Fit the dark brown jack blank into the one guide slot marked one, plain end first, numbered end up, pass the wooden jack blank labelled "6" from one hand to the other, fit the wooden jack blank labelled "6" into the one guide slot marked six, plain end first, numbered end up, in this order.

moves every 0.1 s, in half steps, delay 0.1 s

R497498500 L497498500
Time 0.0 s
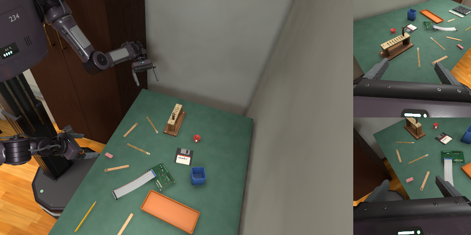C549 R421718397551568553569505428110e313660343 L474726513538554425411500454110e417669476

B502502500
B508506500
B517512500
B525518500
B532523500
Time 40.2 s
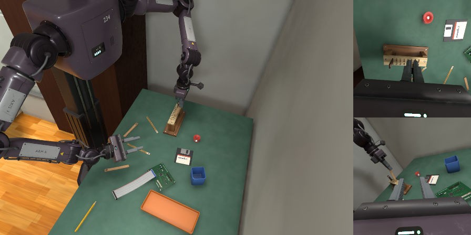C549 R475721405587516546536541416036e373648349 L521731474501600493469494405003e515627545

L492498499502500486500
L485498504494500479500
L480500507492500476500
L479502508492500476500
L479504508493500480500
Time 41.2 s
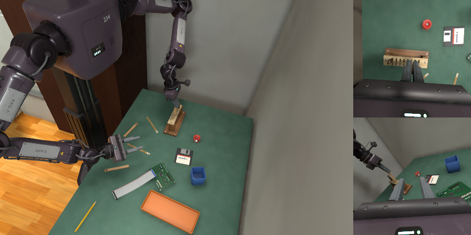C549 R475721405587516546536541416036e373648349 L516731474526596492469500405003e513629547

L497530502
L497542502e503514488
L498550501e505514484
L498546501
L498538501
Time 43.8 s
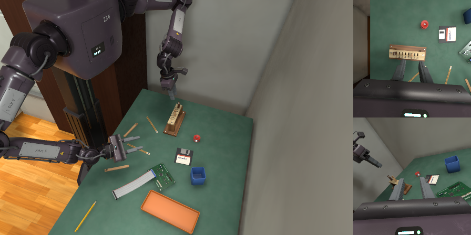C549 R474721406587516546536541416036e373648349 L510714476526596492469500405030e512624550

hold
hold
hold
hold
L497500500e507494492
Le505496494
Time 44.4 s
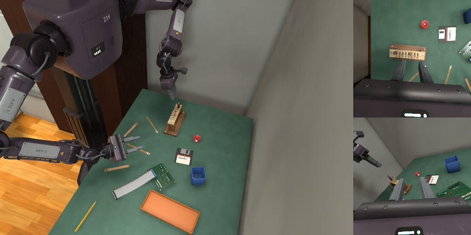C549 R474721406587516546536541416036e373648349 L510715476526596492469500405030e512624550

L499498498
hold
hold
hold
hold
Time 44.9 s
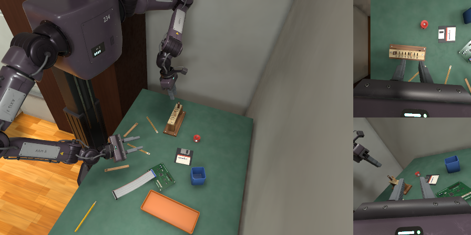C549 R474721406587516546536541416036e373648349 L510715475526596492469500405030e513624549

hold
hold
hold
hold
hold
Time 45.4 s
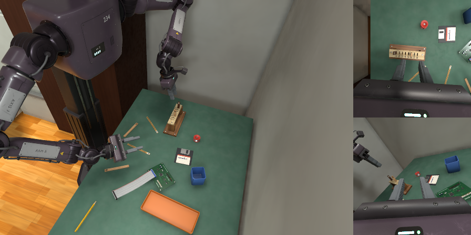C549 R474721406587516546536541416036e373648349 L510715475526596492469500405030e513624549

done
